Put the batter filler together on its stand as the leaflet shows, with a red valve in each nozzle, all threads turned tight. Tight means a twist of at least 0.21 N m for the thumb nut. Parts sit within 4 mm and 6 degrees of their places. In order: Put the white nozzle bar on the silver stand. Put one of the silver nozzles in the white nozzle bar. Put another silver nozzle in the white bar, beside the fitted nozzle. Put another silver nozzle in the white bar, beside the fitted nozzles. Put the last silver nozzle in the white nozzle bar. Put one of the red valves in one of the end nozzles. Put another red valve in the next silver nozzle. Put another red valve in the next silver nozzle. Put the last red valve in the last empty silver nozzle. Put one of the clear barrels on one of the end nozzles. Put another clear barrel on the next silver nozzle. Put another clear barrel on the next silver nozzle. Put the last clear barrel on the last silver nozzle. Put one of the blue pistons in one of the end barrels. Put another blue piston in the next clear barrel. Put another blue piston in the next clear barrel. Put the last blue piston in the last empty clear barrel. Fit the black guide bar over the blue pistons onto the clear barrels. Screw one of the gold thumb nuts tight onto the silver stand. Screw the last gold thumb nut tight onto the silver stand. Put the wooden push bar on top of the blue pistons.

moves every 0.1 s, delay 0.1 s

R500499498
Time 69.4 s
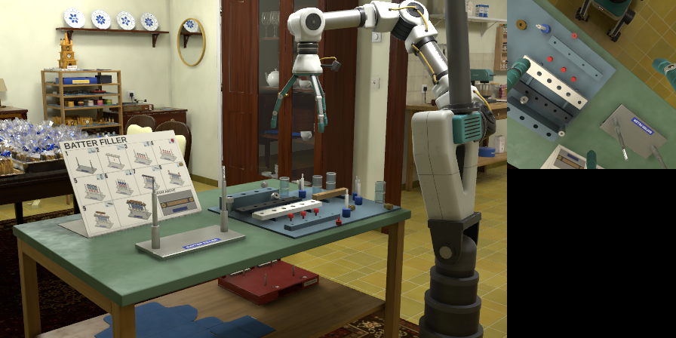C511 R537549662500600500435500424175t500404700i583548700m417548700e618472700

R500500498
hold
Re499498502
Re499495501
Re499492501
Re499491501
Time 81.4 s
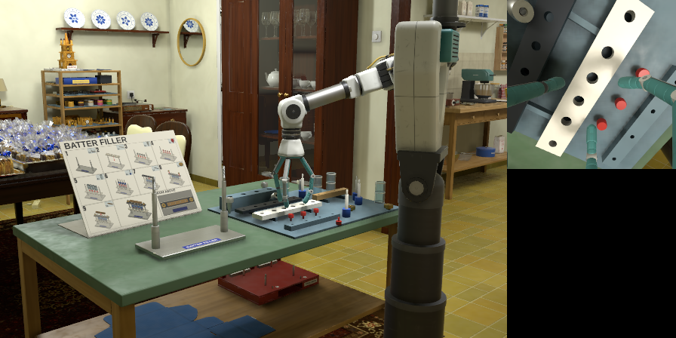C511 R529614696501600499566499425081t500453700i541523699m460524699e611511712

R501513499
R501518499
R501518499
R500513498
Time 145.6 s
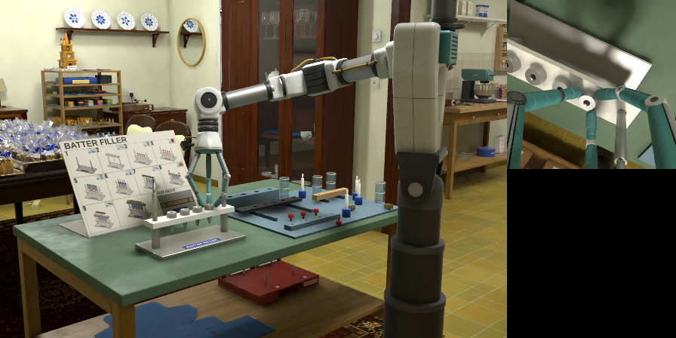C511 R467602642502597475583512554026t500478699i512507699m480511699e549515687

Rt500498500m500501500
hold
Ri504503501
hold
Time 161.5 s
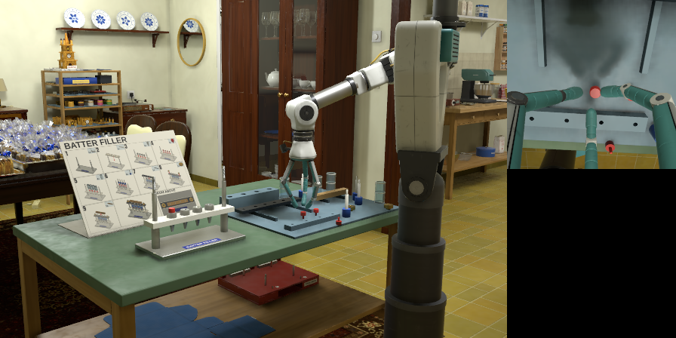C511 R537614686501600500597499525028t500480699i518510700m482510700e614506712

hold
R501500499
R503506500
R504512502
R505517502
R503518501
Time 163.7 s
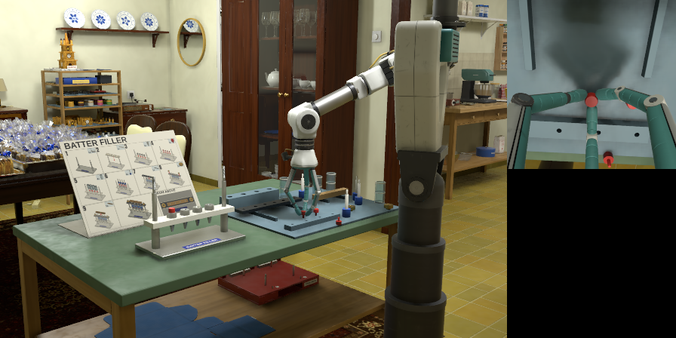C511 R539620687501600500597499525013t500487699i511506700m489507699e613507712

R501481499
hold
hold
hold
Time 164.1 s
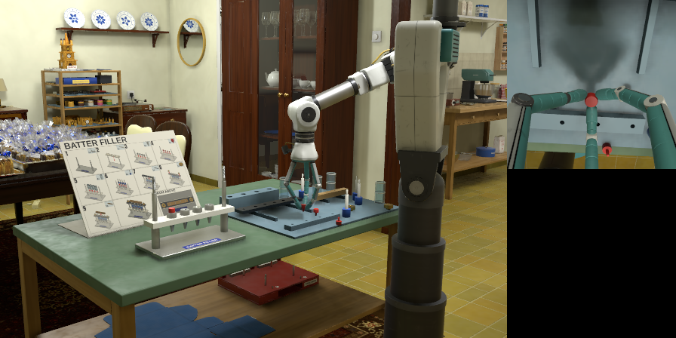C511 R539615687501600500597499525013t500487699i511506700m488507699e615505712

R500498498
hold
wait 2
R493487492
R485476483
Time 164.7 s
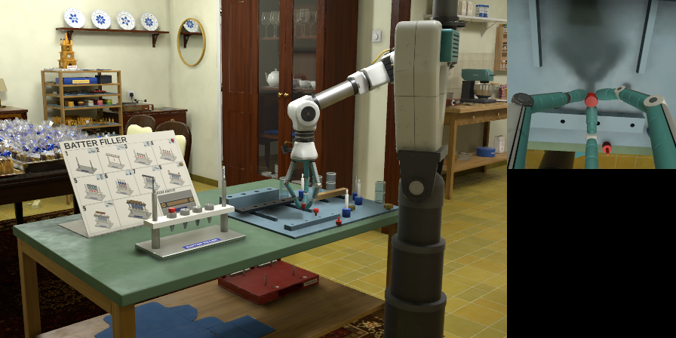C511 R539614687501600500597499525013t500487699i511506700m488507699e615505712

R472472469
R462475458500500499500
R455480451e442500495
R451483448
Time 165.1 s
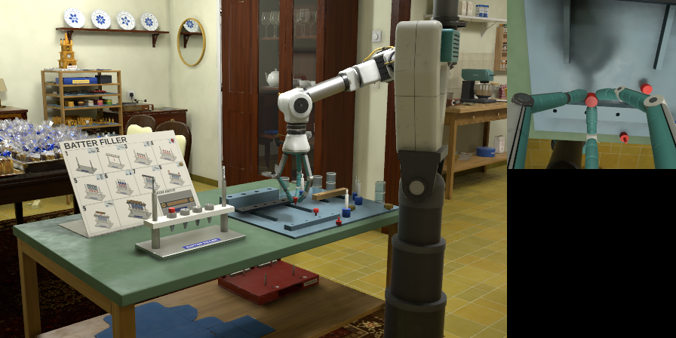C511 R530607678501600500597499525013t500487699i511506700m488507699e608505712

R450483446500500499500
R451483446
R451483446500500499500
R451484446
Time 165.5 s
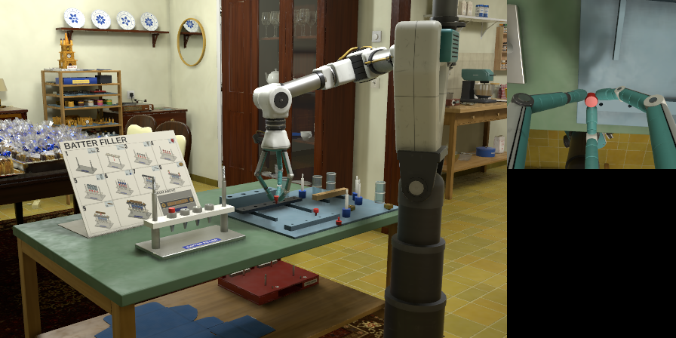C511 R514602662502600500597498525013t500487699i511506700m489507699e587505709

R451484446
R451483446e440498469
R451483446501500500500e440495465
R451483446
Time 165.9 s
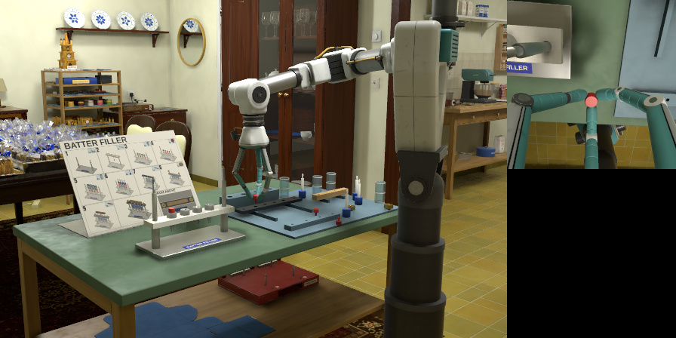C511 R499597646503600500597497525013t500487699i511506700m489507699e566506701

R451484446500500499500
R451484446
R451483446
R451484448500500500500
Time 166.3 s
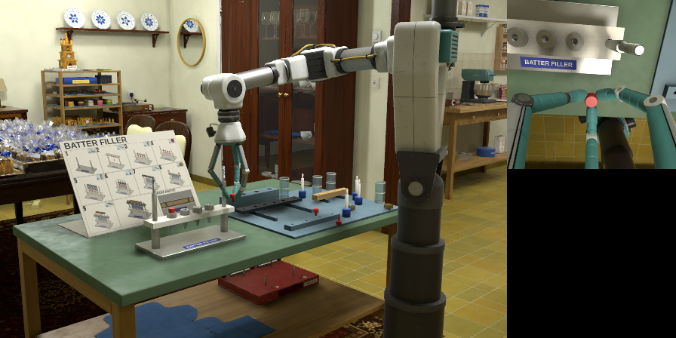C511 R483593629505600500597495526013t500487699i511506700m489507699e548504687

R452486457
R453488469
R454493490500500500500
R457498509
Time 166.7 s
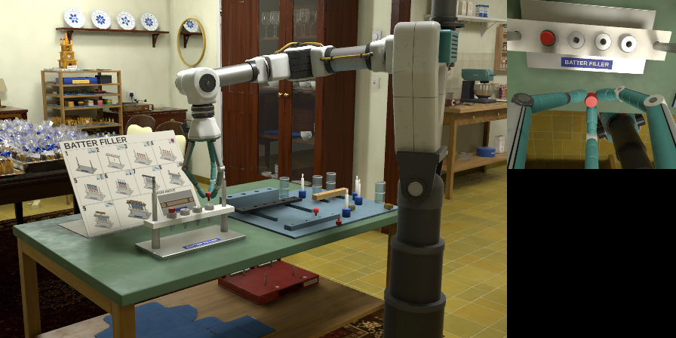C511 R467588616506600500597495525013t500487699i511506700m489507699e534504672

R459503526
R463508534
R473514528
R485518517501500501500
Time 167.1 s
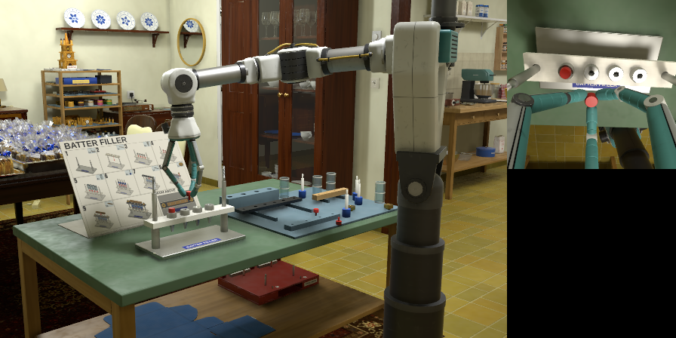C511 R454590624506600500597494525013t500487699i511506700m489507699e529505664

R494515506
R499509501
hold
hold
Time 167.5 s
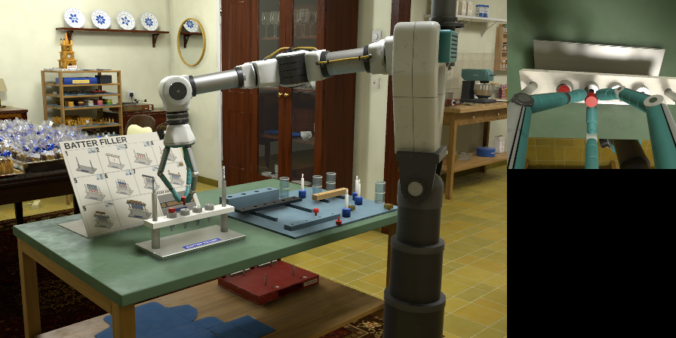C511 R452594627506600500597494525013t500487699i511506700m489507699e528507662

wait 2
R501500499500500499500
R501502499
R501504499
R501506499t500506498
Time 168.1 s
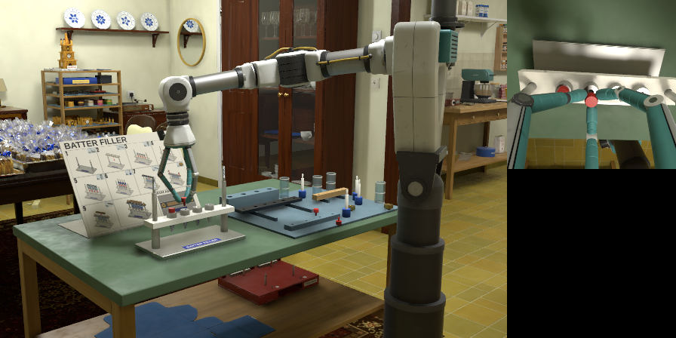C511 R452595627506600500597494525013t500487699i511506700m489507699e528508662

R501507499
R501508499
R500509498
R500509498
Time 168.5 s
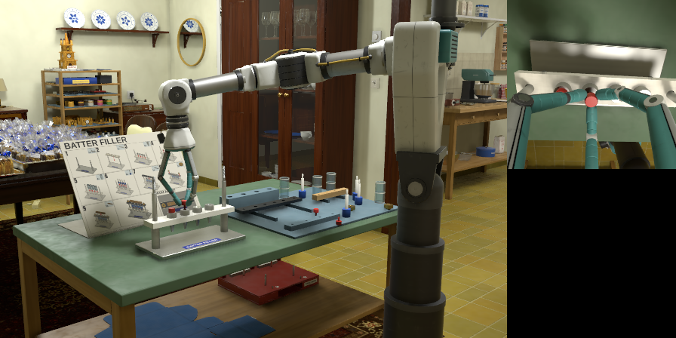C511 R452597627507600500597494525013t500487699i511506700m488507699e528509661

hold
R501503499
hold
hold
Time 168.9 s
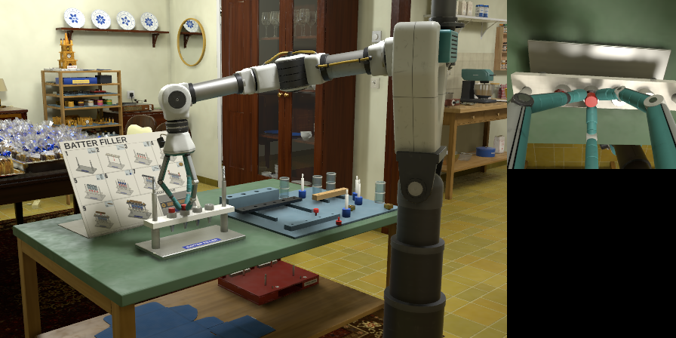C511 R452600627507600500596494526013t500487699i511506700m488507699e528510661

hold
Rt500505499i493496497m507496497
Rt500502499i498499499m502498499
Rt500499500i501500500m499500500
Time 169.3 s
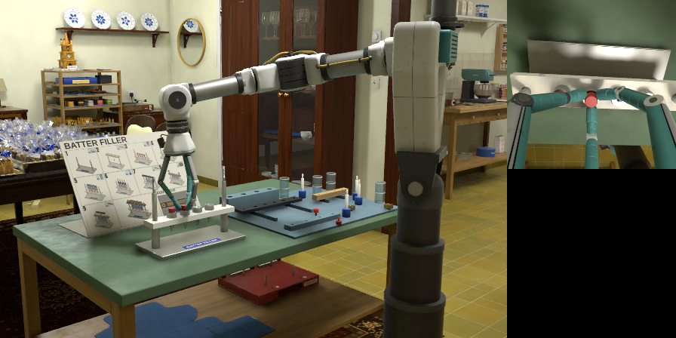C511 R452600627507600500596494525014t500486699i511506699m488507699e528510661

Rt500499500i501501500m499501500
Rt500498500i501501500m498501500
Rt500498500i502501500m498501500
Rt500495500i505503500m496502500
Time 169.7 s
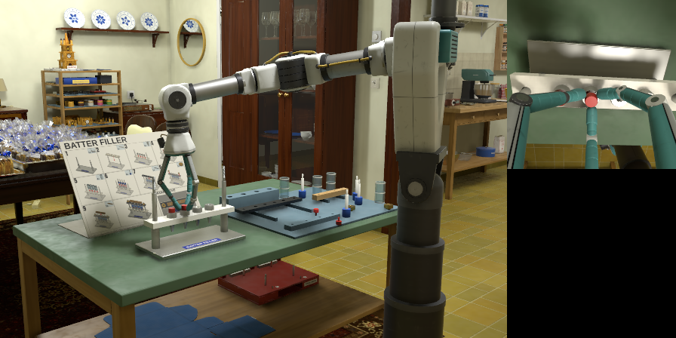C511 R452600627507600500596494525018t500484699i513508700m486508699e528510661

hold
hold
hold
R500498498
R500491498
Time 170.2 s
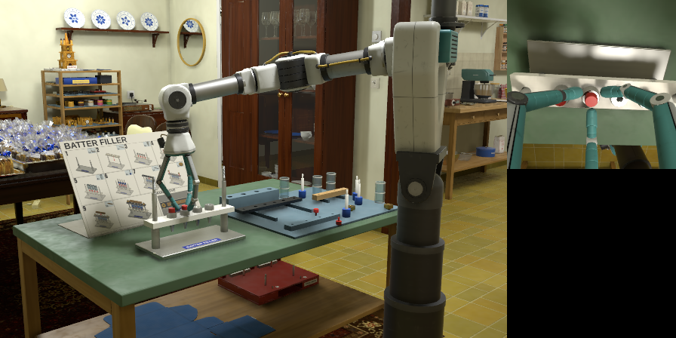C511 R452600627507600500597494525027t500480699i518510700m483510699e528510661

R503483496
R514480487
R528483477
R539489474
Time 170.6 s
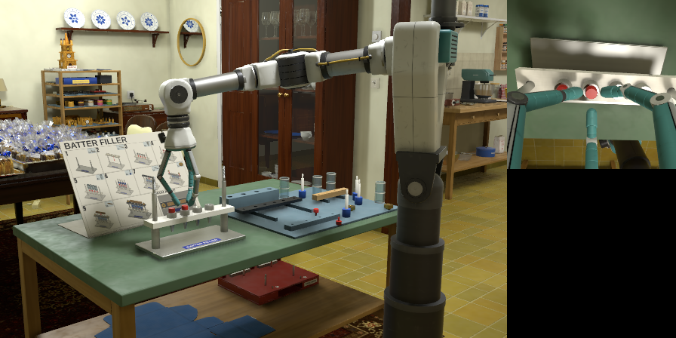C511 R453596625506600500597494525027t500480699i518510700m483510699e528508662

R545492479
R548495491500500500500
R551498503
R553501518500500500500
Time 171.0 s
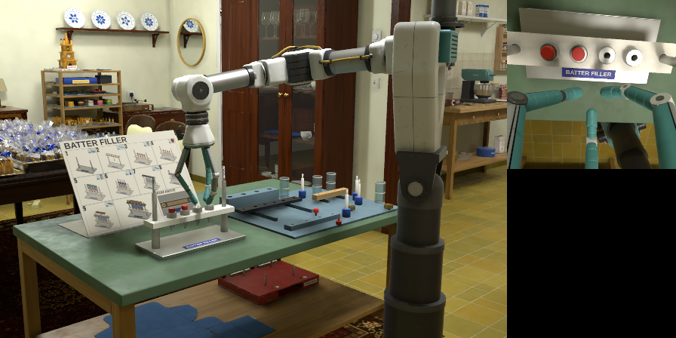C511 R467594620505600501597495525027t500480699i518510700m483510699e533506670

R554504531
R554506542500500500500
R555508549e554498550
R555509552500500500500e558497548
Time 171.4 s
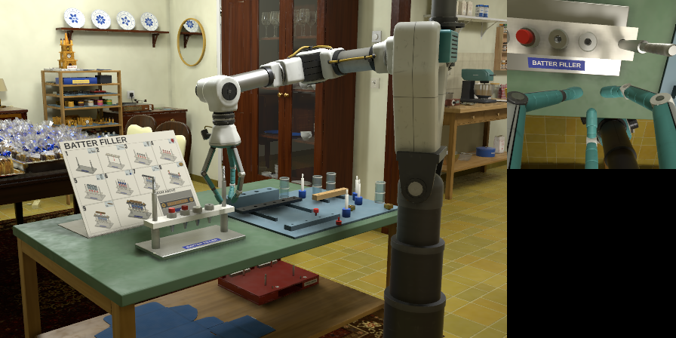C511 R483595630504600501597495526027t500480699i518510700m483510699e544506684

R555508553
R555508553500500501500
R555508553
R555509553
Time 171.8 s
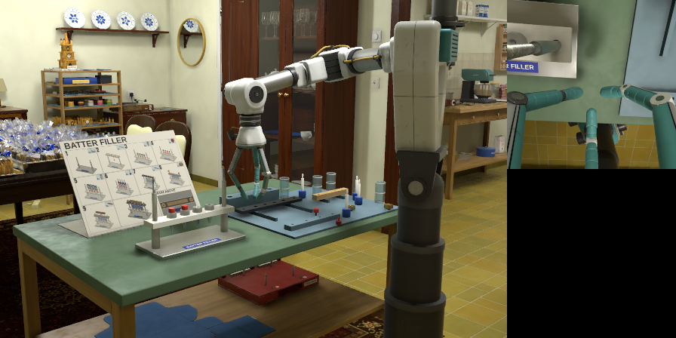C511 R501598647503600501597497526027t500480699i518510700m483510699e563505699

R555508553500500500500
R554508553
R554508553500500501500e574495519
R555508553e576493515
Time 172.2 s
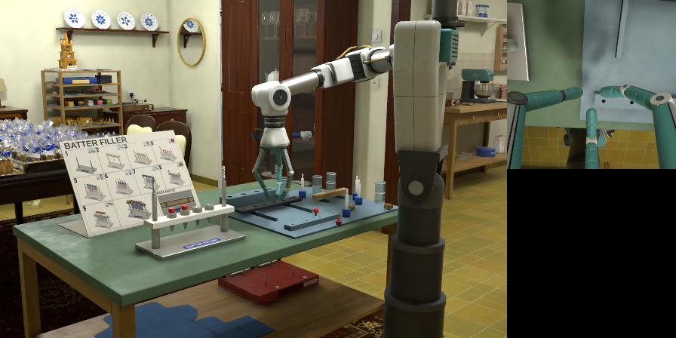C511 R518601664503600500597497525027t500480699i518510700m483510699e585505709

R555508553500500501500
R555508553
R554509552500500501500
R551513549
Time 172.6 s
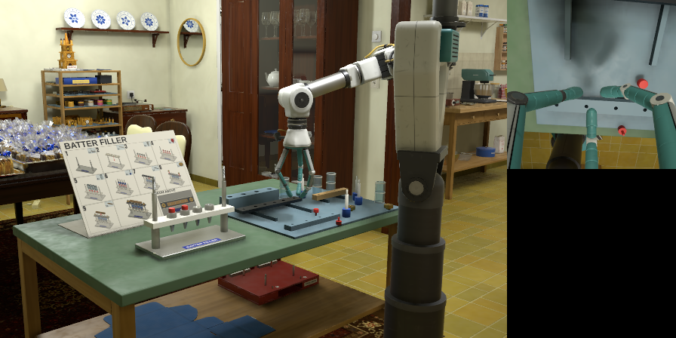C511 R535604682501600500597499526027t500480699i518510700m483510699e609503713

R545517543
R531522530
R516524516
R506519505
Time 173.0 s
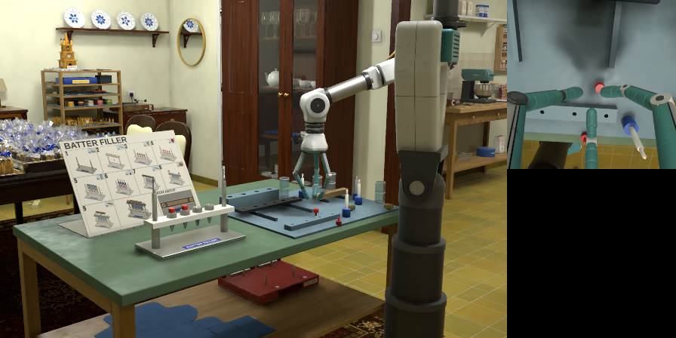C511 R548610695501600500597499526027t500480699i518510700m483510699e627503712

hold
hold
hold
hold
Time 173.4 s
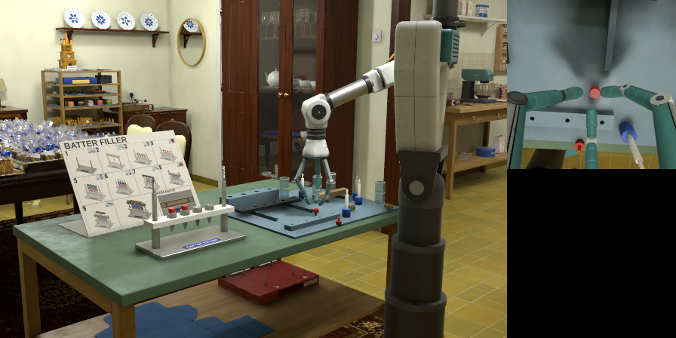C511 R549614696501600500597499526027t500480699i518510700m483510699e627504711

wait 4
R499499499
hold
hold
hold
R501498498
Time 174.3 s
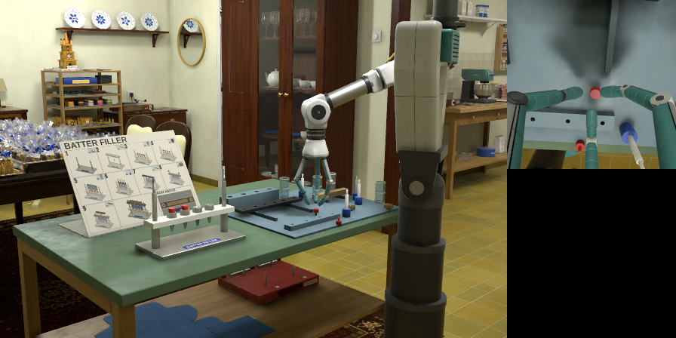C511 R548614696501600500597499526027t500480699i518510700m483510699e627504712

hold
R502502499
R504508501
R506515502
R505518501
R503516500
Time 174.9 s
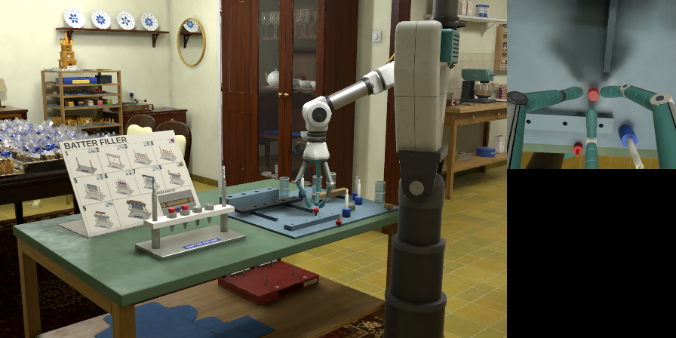C511 R549617696501600500597499526027t500480699i518510700m483510699e627504711

R501510499
R501504499
hold
Rt500504500i495497500m504497500
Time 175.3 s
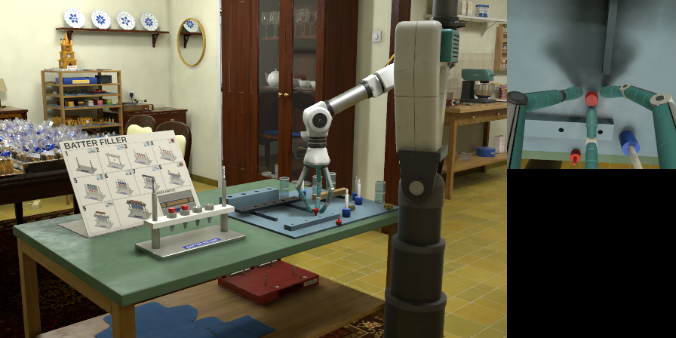C511 R550620696501600500597499526027t500480699i518510700m483510699e626505711

hold
Rt500504500i495497500m504497500
Rt500504500i495497500m504498500
Rt500504500i495497500m504498500
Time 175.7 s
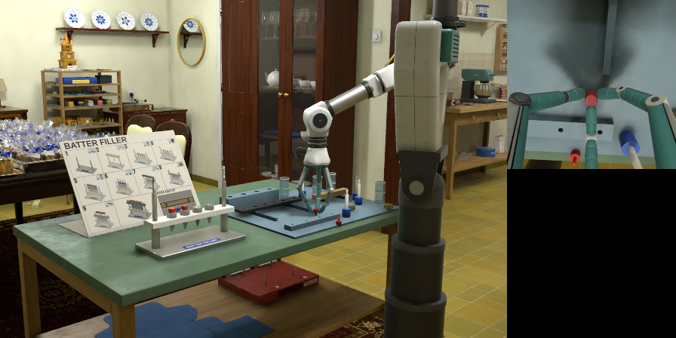C511 R550620696501600500597499526017t500484699i512507700m487507699e626505711

Rt500501500i499499500m505498500
Rt500503499i495497498m505497498
Rt500507497i490494495m509495496
R500498499t500506498i491495496m506496497
